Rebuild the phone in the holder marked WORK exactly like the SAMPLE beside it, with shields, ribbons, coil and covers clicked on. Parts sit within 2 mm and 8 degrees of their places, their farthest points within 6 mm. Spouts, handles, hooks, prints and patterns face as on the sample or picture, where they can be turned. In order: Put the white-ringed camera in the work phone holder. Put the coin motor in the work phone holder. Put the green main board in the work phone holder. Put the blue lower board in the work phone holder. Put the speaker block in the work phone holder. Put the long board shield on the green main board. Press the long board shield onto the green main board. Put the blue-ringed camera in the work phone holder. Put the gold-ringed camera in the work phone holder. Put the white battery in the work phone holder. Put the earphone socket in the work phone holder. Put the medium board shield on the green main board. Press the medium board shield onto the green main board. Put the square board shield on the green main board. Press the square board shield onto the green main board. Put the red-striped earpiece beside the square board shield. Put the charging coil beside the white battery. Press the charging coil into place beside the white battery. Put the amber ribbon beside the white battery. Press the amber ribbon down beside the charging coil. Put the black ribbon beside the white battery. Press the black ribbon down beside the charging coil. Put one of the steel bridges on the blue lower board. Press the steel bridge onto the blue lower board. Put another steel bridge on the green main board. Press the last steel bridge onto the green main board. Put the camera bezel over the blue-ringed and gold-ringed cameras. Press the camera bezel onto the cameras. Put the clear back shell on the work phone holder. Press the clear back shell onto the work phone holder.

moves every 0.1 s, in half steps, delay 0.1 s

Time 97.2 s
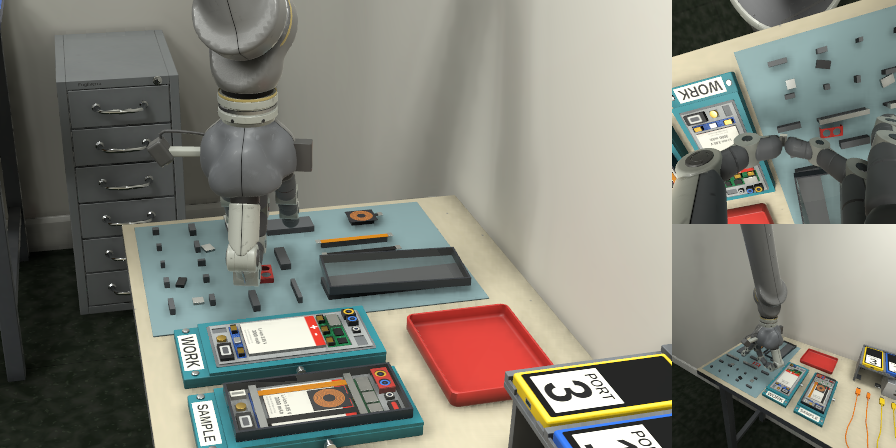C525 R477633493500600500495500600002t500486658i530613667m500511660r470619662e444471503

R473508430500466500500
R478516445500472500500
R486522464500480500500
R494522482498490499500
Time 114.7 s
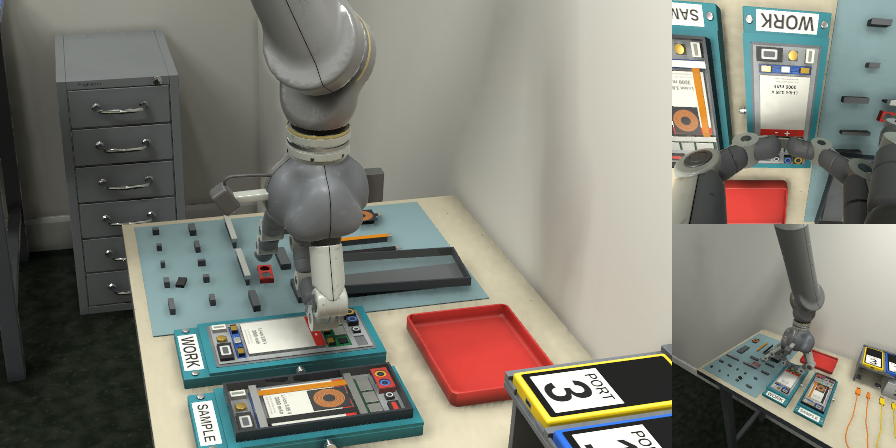C525 R501635480499600504476496597005t500484658i530618663m500513660r470617663e448484489

R522516487
R510516495498500499500
R501510498
hold
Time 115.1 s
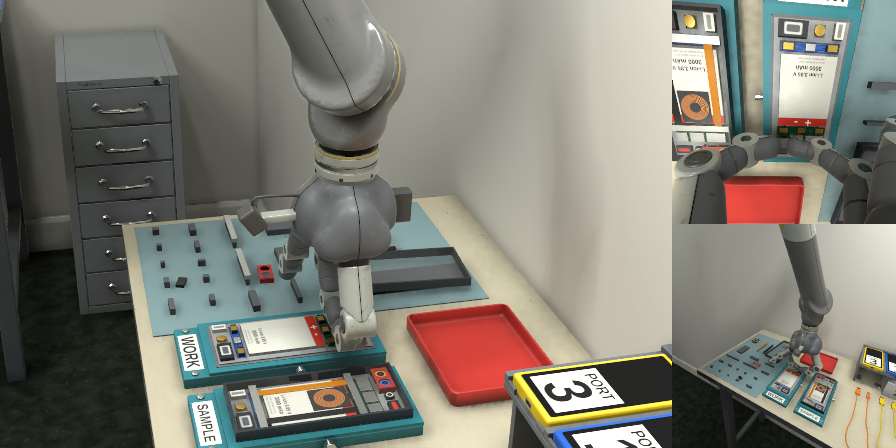C525 R504638478499600503476497597005t500484658i530618663m500513660r470617663e449488488

hold
R500502500
R499504502
R499504502500498500500
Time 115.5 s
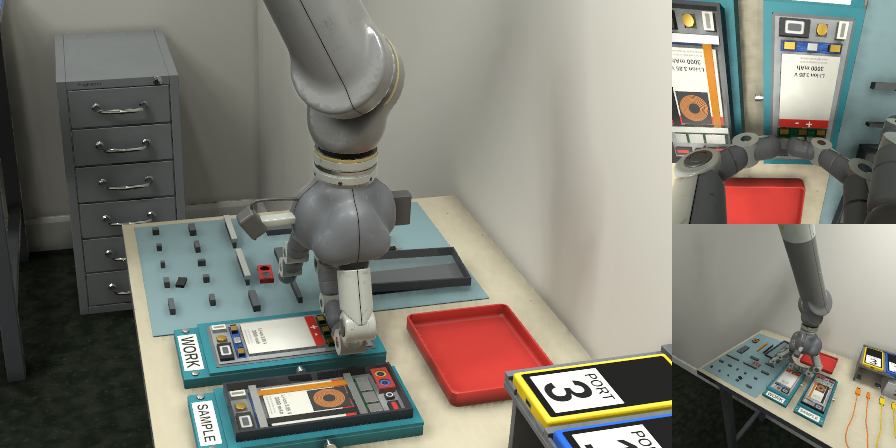C525 R504638478499600503476497597005t500484658i530618663m500513660r470617663e449488488

hold
hold
hold
Ri500501499m500499500
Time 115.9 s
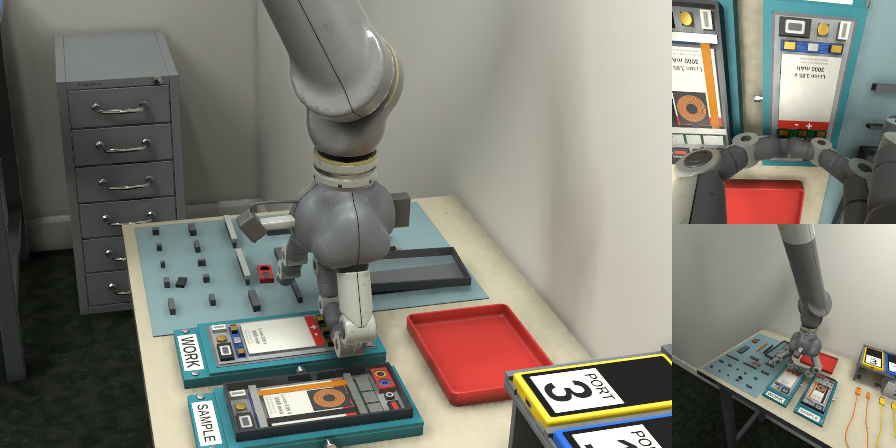C525 R504639478499600503475497597005t500484658i530618663m500513660r470617663e450488488

Rt500499500i500501500m500499500
R500496500t500498500m500502500
R500490500i500501499
R500488500i500503498r500503498
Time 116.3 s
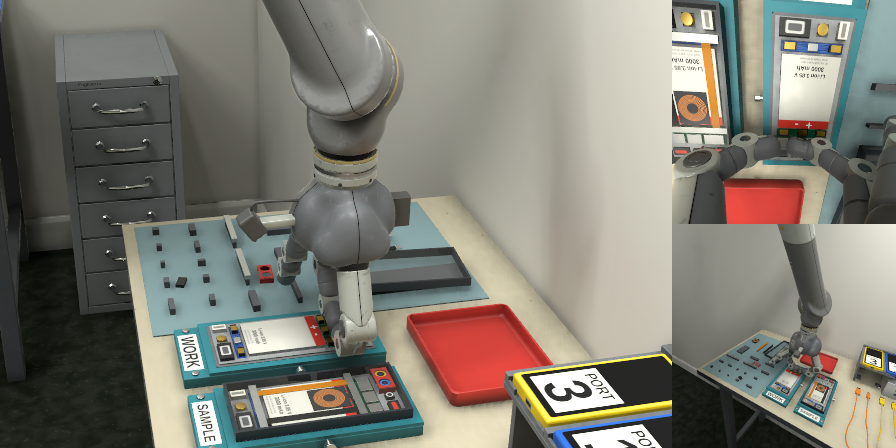C525 R504638478499600503475497597007t500483658i530618663m500514660r470617663e449487488

Ri500504496r500505496
Ri500504496r500506495
Ri500504496r500505496
Ri500503497
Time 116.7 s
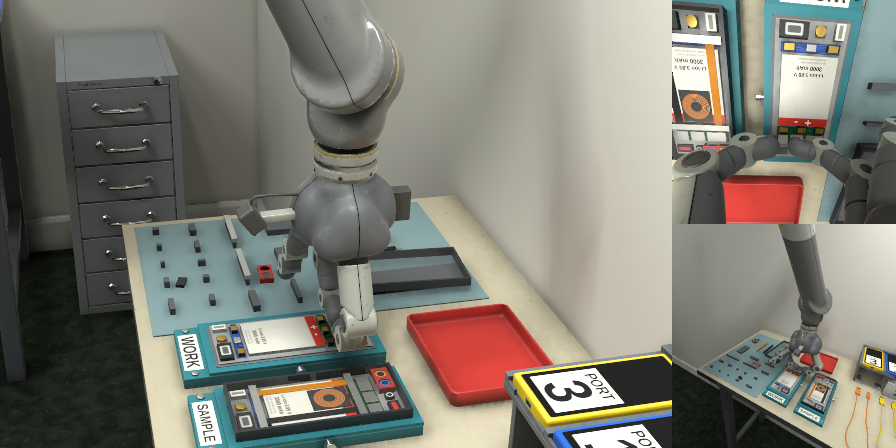C525 R504637478499600503475497597009t500483658i530618662m500515660r470624658e449487488

R500502500504500501500t500505500i500507494m500495500r500502498
R503508500510502503500
R504514498512502502500t500505500m500495500
R504516498t500504500m500495500r500502498
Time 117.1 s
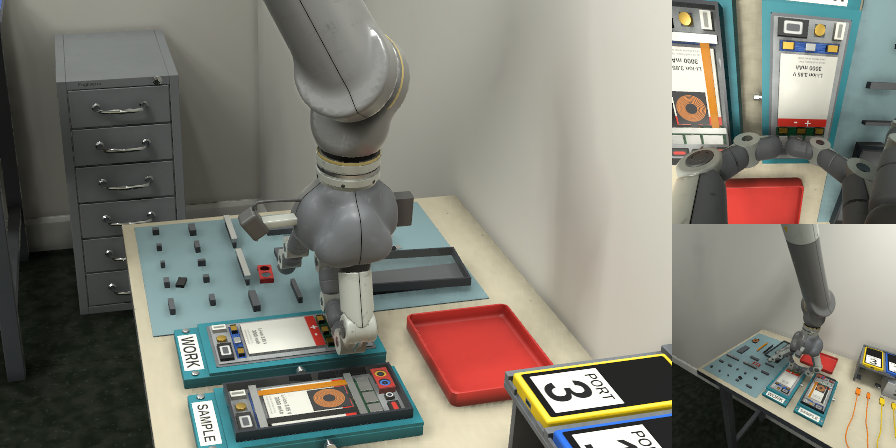C525 R504639478498600509476490597000t500488658i530624657m500510660r470621660e449490483

R500516500t500504500i500501499
R499518502t500499500m500499500
R499524502i500499501r500502498
R499530502i500498501
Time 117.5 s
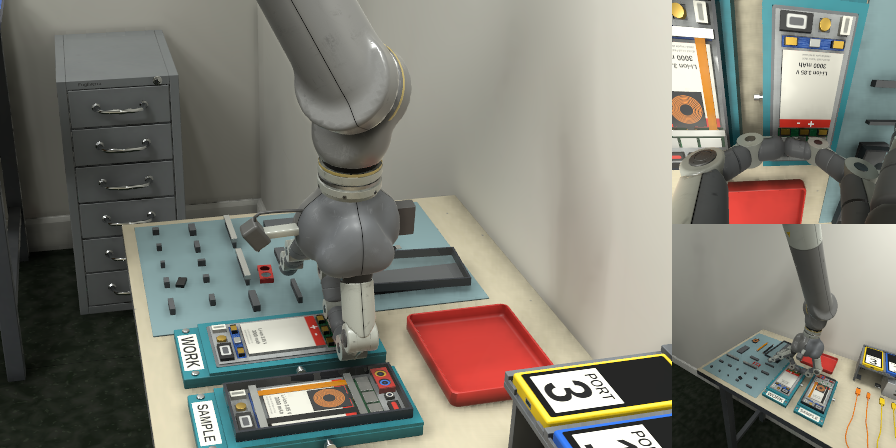C525 R504640478498600509476491597000t500489655i530624657m500510657r470621661e449491482

R499530502i500498502r500502499
Ri500498502
Ri500498502
Ri500499501r500499501
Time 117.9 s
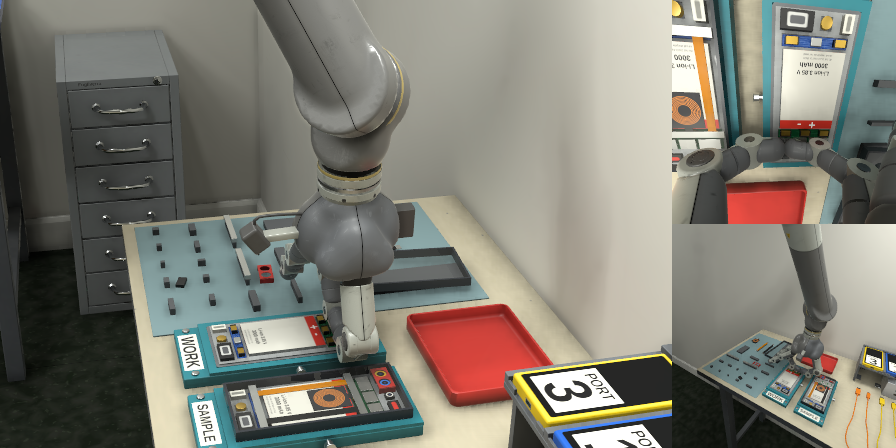C525 R504640478499600509476491597000t500489654i530622660m500510657r470622659e449492482

hold
R499520502m500499503r500499501
R499504502t500495504i500501499m500503504r500501499
R499492502t500491504i500502498m500508504r500503497
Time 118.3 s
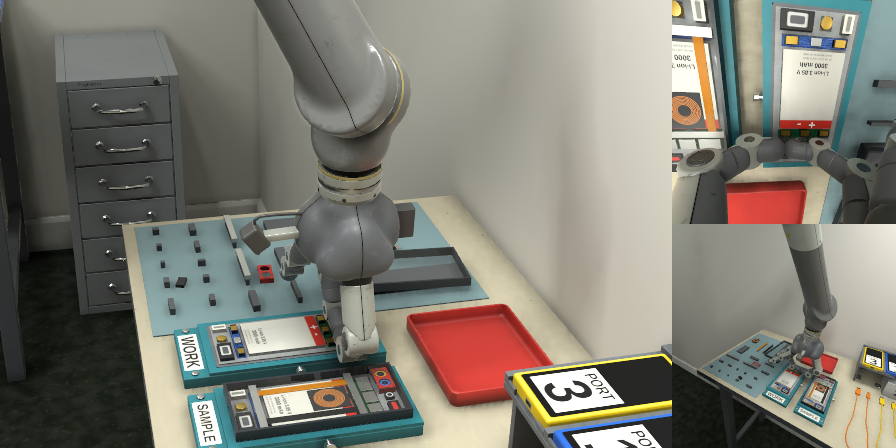C525 R504640478498600509476490597000t500487656i530622659m500510658r470621660e449491482

R499482502t500490503m500510503r500504497
R495472506499500502500t500491502i500504497m500508501
R486468514498500506500t500496501
R470474527495502512500i500502498m500501500
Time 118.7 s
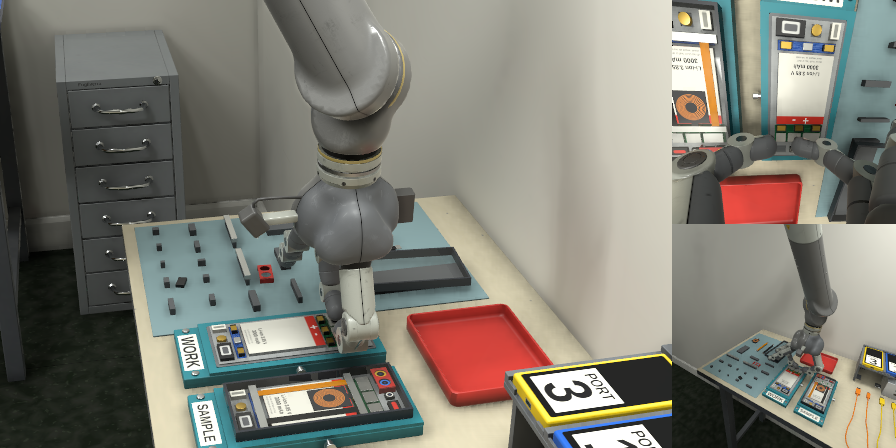C525 R502634480495600508476491597018t500478658i530624657m500519660r470623658e448486484

R451484540494504516500r500502498e505476554
R435494552495504519500
R426498560493504520500
R423500563493504520500
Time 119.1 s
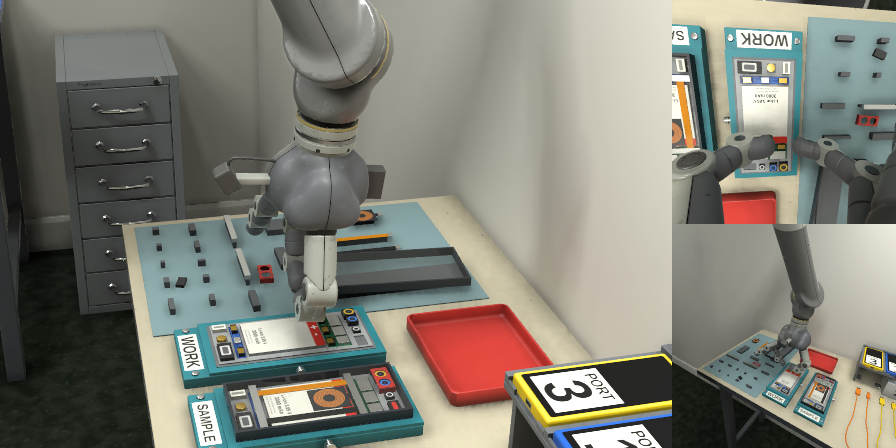C525 R489633490484599505480492598018t500478658i530625657m500519660r470623659e448481496

R422500565493502520500
R422502565495502522500
R423502563495504522500
R430504558496504520500
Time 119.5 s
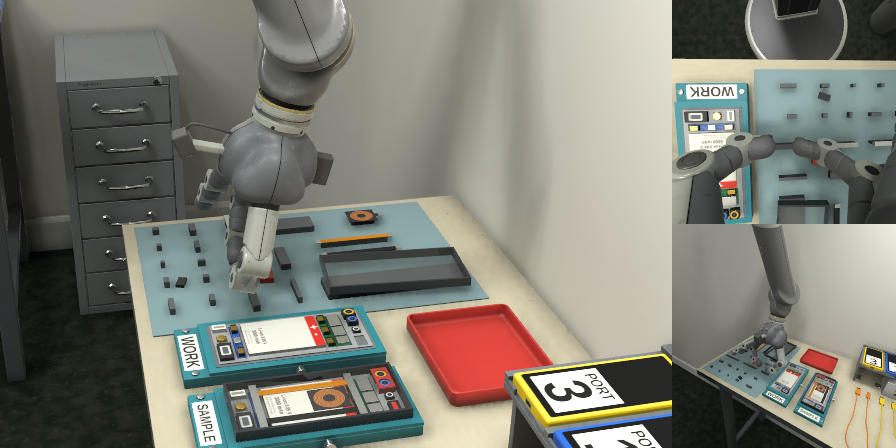C525 R469633506467594500484494599018t500478658i530625657m500519660r470623659e448479508

R439510551495504519500
R451518540497504516500e509522539
R466528528499502510500e509524526
R481530516e509524511
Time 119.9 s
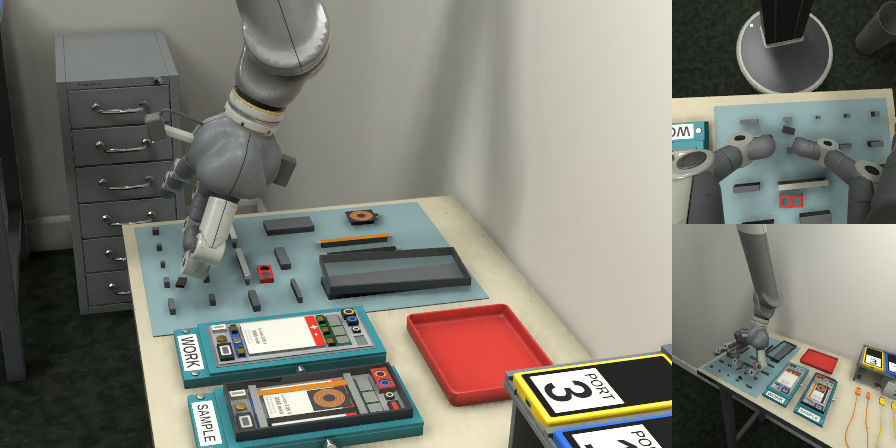C525 R459637513459591499487495599018t500478658i530625657m500519660r470623659e450482516

R493526505e509522502
R499516502e506514500
Re503506497
hold
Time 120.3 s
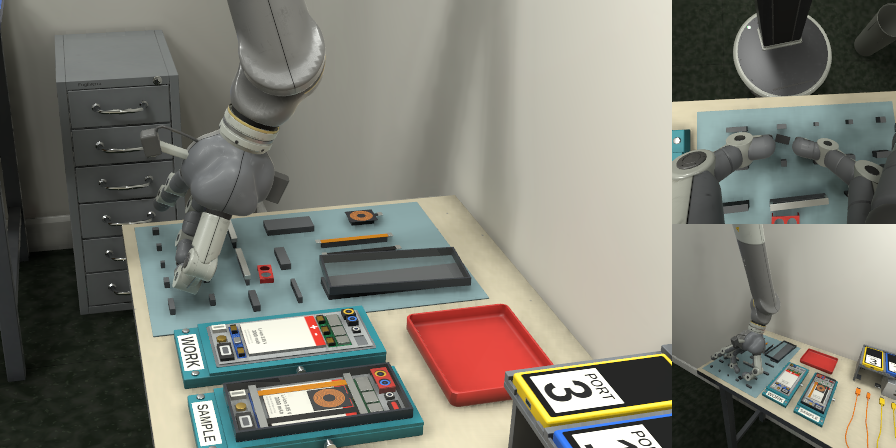C525 R459640514458591499487495599018t500478658i530625657m500519660r470623659e451486517

R500500500
hold
R500504500
R500508500
R500512500
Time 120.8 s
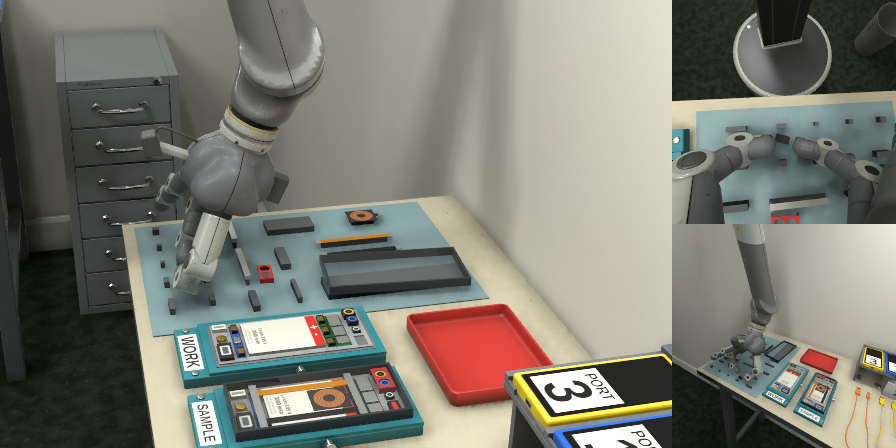C525 R459641514459591499487495599018t500478658i530625657m500519660r470623659e451486517

R500512500
R500508500
Rr500502498
Rr500502498
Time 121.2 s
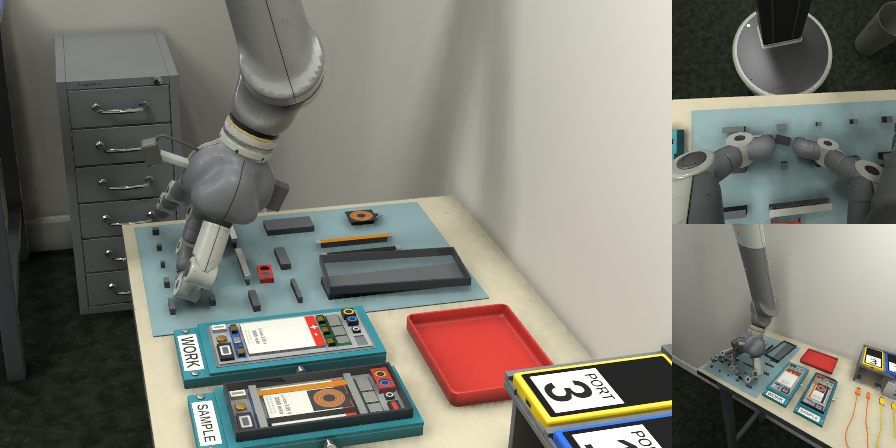C525 R459643514458591500487494599018t500478658i530625657m500519660r470623658e452488516

hold
Rr500503497
Rt500505500m500495500r500502498
hold
Rt500505500m500495500
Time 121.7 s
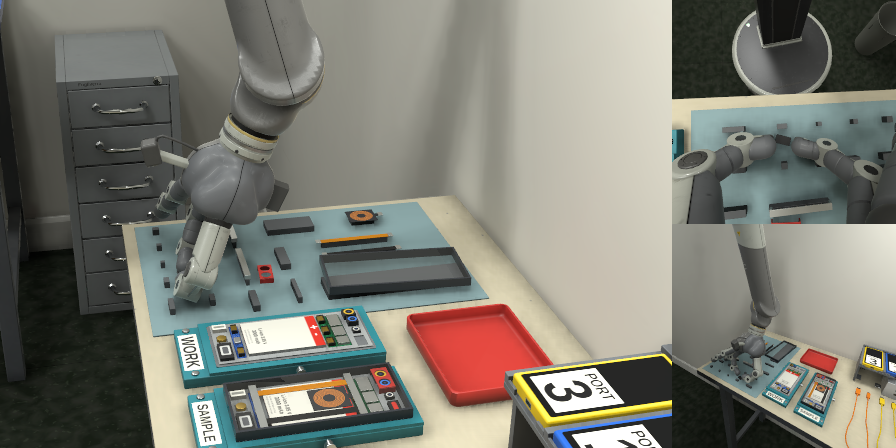C525 R459643514459591500487494599011t500482658i530625657m500516661r470623658e452488516

Rt500504500m500495500
Rt500500499i500498502m500497498r500500499
Ri500495504r500499501
R498496499i500495504r500498501
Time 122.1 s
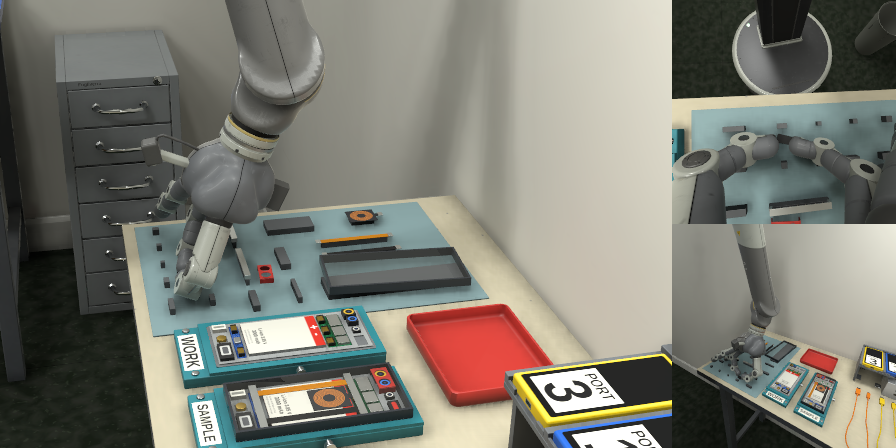C525 R459643514459591500487494599011t500481658i530623659m500515660r470622659e452488516

R498482499t500502499i500496503r500498501
R500468500i500496503m500498500r500498501
R500460500r500496503
R503458497
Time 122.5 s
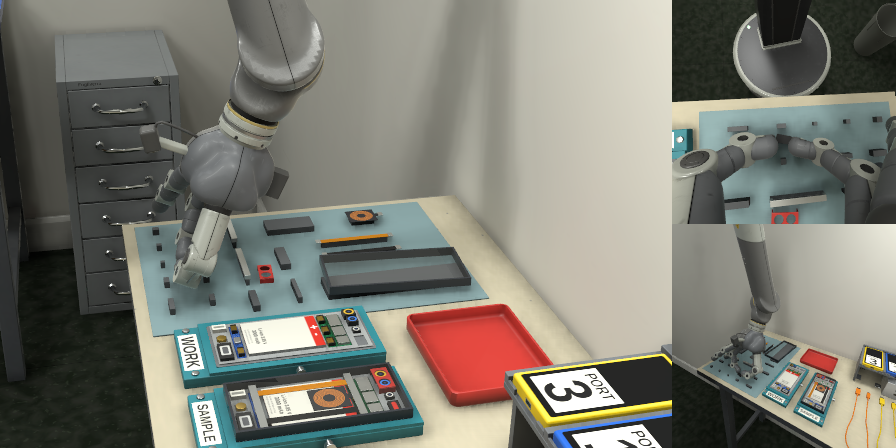C525 R459635514459591499487495599010t500482658i530617663m500515661r470618662e450482516

R506462492498500499500
R510470485500500494500
R515478479502498486500
R516486474504498477500
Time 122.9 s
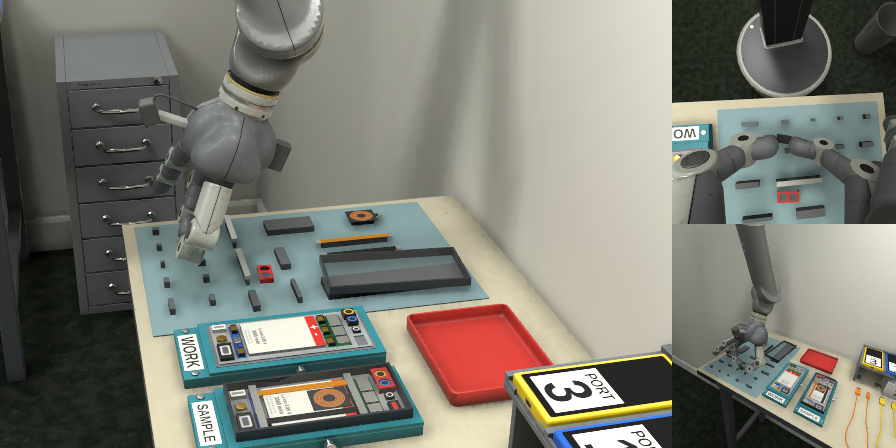C525 R462630511464593499486495599010t500482658i530617663m500515661r470616664e446475514

R518490473505500470500
R518494473506500465500
R518496473507498464500
R518498473507498461500
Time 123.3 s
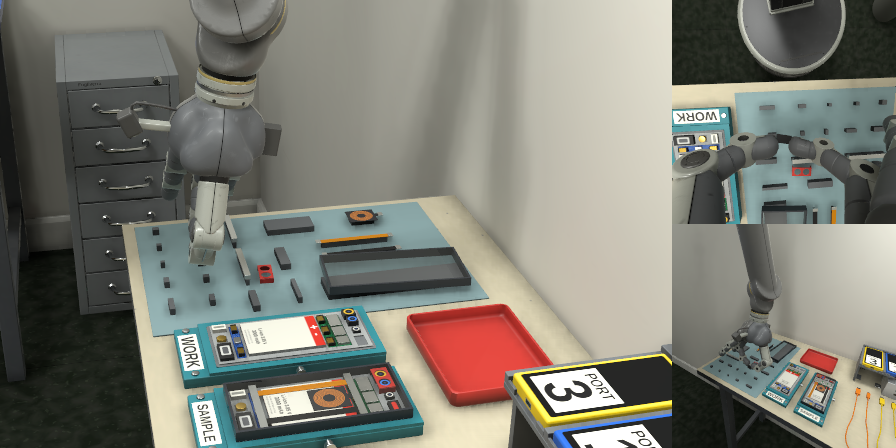C525 R467628504492600504483495598010t500482658i530616663m500515661r470616664e441467505

R519498471507500461500
R519500471507500464500
R517500470507498464500
R516502472508498462500
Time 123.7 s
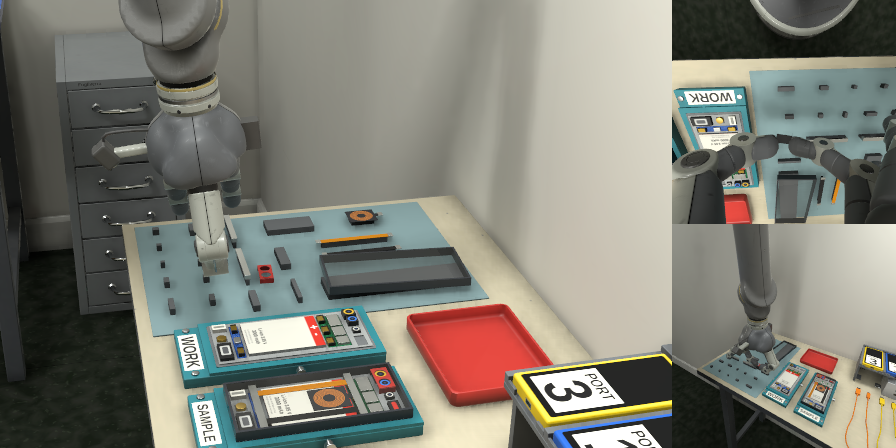C525 R471628499516598508482495598010t500482658i530616663m500515661r470616664e437464487

R518502473508500462500
R518502473508500462500
R519502474508498462500e461546378
R518502473508498462500
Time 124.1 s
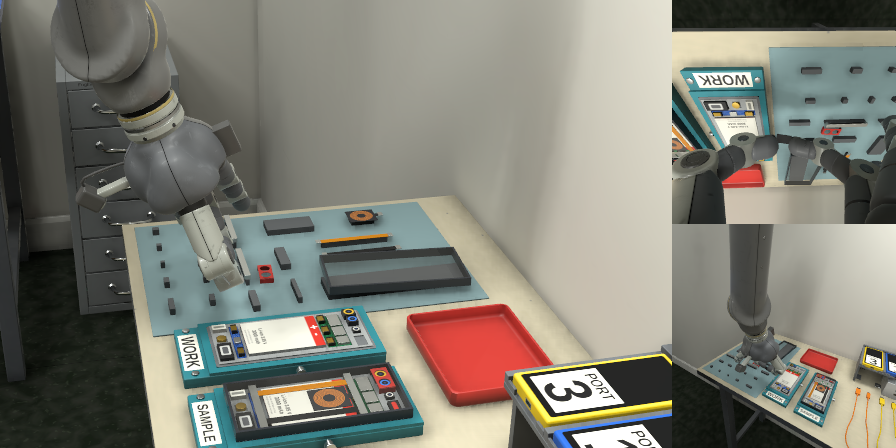C525 R476628492545588514479495598010t500482658i530616663m500515661r470616664e430471463

R519504471508498462500
R518506473509498461500
R520506473509500461500
R520506473508500462500
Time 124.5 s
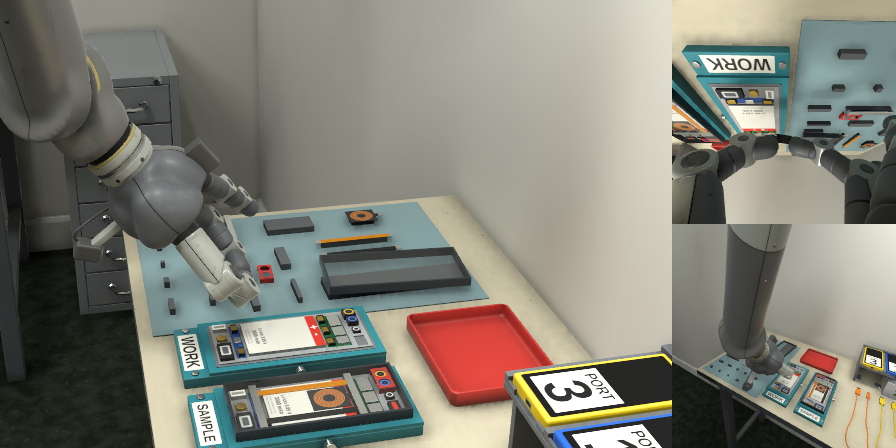C525 R481629487565574518478496597010t500482658i530616663m500515661r470616664e420486441

R518510473508498465500e436592417
R519514474507498470500
R518516473507500477500t500501499i500499501m500497498r500499501
R515522479504500485500
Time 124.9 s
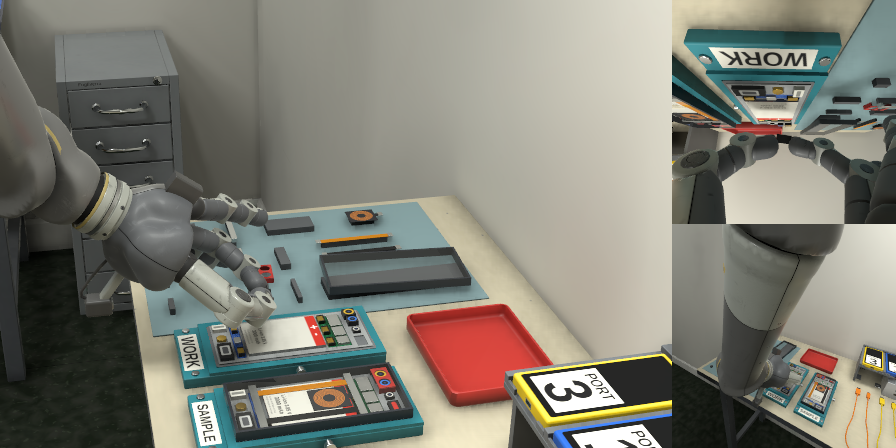C525 R486631480580556522476496597010t500482658i530616664m500515661r470616664e409502428

R512530486
R506532492
R503528497
R500518500
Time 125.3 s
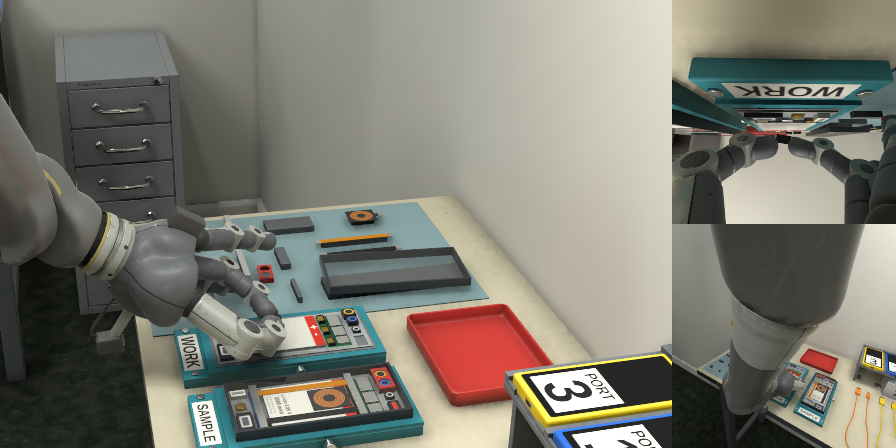C525 R487637479581555523476496597010t500481658i530616664m500515660r470615665e409510426

hold
hold
hold
R500502500t500501500
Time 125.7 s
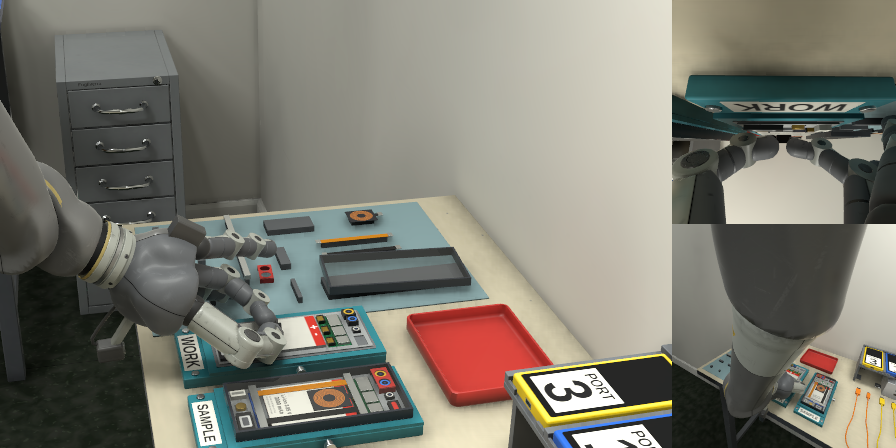C525 R487638479581555523476495597006t500483658i530616664m500512659r470615665e409511426

hold
hold
Rm500499500
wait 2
Rt500501500
Rm500499500
hold
Rt500499500i500503498m500502501r500503498
Rt500497500i500505496m500505501r500507495
Rt500496500i500505496m500507501r500508493
Ri500504496r500506495
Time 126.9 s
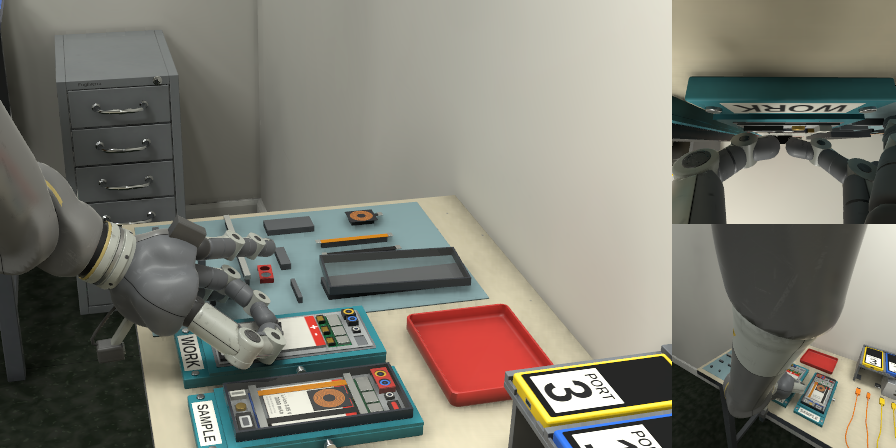C525 R487638479581555523476495597009t500482657i530619662m500514660r470620661e409511427

Rt500497500i500506495
Rt500497501i500504496
hold
R500498500
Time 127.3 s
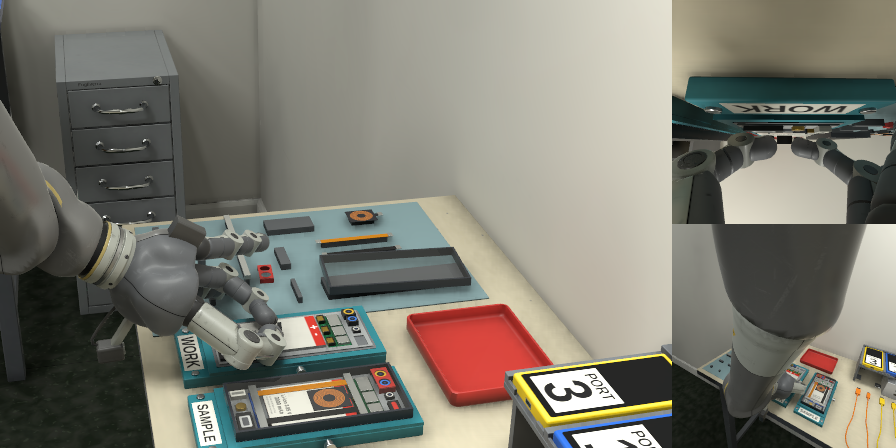C525 R487638479581555522476496597015t500480657i530624657m500518660r470625657e409511427

R500494500
R500492500
R500492500t500501500
R500492500
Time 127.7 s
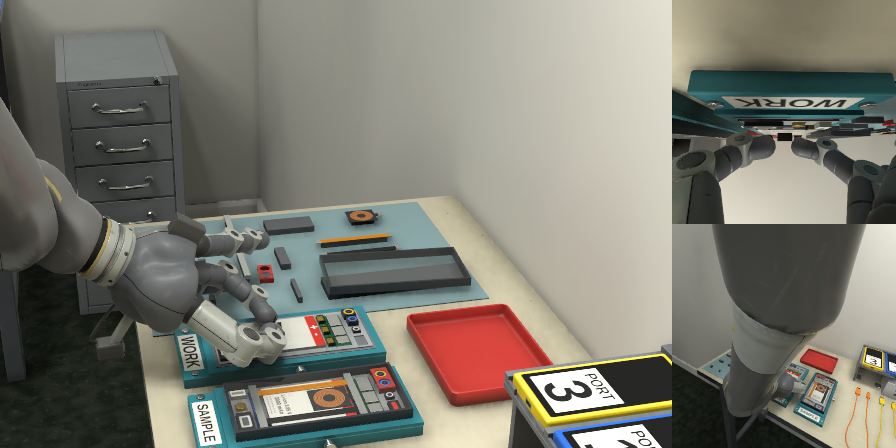C525 R487637479581555522476496597017t500478658i530624657m500518660r470625657e409509427

hold
hold
Rt500499500m500501500
R502500501499500504500
R502498501498500509500
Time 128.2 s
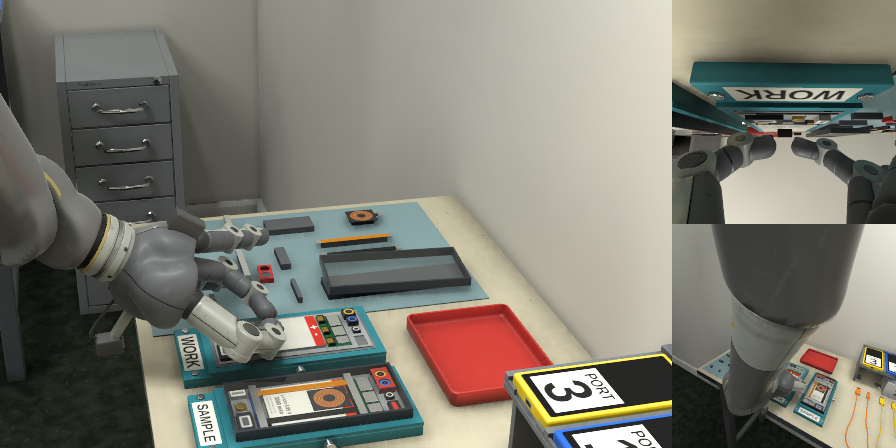C525 R487636479580556522476495597017t500479658i530624657m500519660r470625657e410508427

R502498501496500517500e525458523
R502498501494500526500
R504496501493500533500
R504496501493500536500
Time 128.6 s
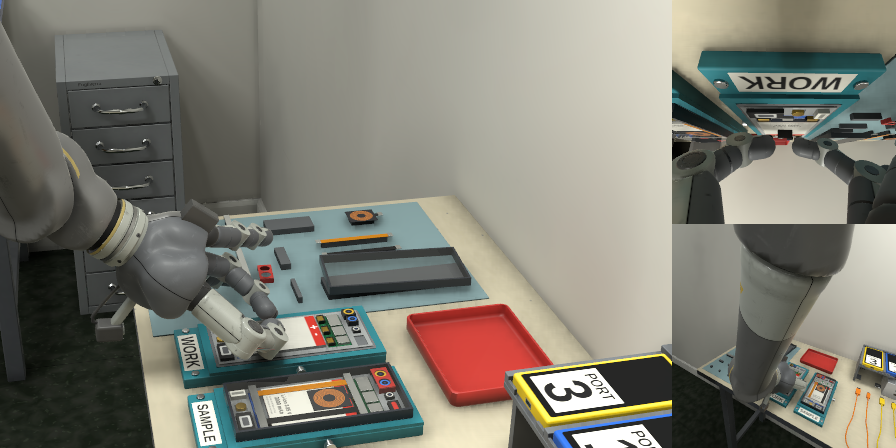C525 R487636479571567520477495597018t500478658i530624657m500519660r470625657e418496435

R504496501492500538500
R503496503492502538500
R503496503492502538500
R504498501492502538500
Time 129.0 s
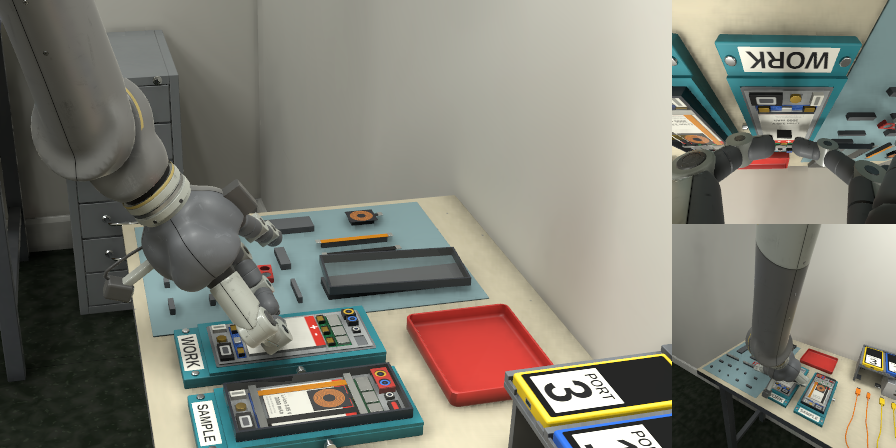C525 R487636479550585516478495597018t500478658i530624657m500519660r470625657e428482452

R506498500492500538500
R507496501492500538500
R506498502492502540500
R504498501492502540500
